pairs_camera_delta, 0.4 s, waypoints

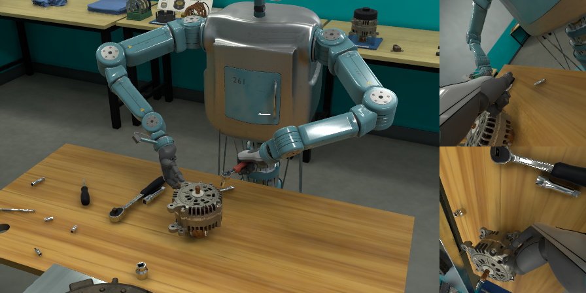R -110 106 1526, 55 40 -74, 2 87 48, 4, tips 18 36 123, 21 58 126, 2 54 124. L 75 105 1531, -19 86 48, 77 43 -47, 0, tips 54 -100 78, 23 -43 56, 5 -40 54. Base. Camera 958, -1 -87 -48

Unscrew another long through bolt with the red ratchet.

R: position x=-19 y=+10 z=-17 rotation rx=-0.6 ry=-15.0 rz=-7.9 grip=-4 thumb thumb_x=-2 thumb_y=+42 thumb_z=-25 index index_x=-3 index_y=-34 index_z=-21 middle middle_x=+3 middle_y=-12 middle_z=-7 | L: position x=+0 y=+0 z=-1 rotation rx=-0.1 ry=+0.0 rz=+0.1 thumb thumb_x=+0 thumb_y=+0 thumb_z=+0 index index_x=+0 index_y=-4 index_z=-1 middle middle_x=+0 middle_y=-5 middle_z=-2 | base forward=+0 left=+0 turn_left=+0.0
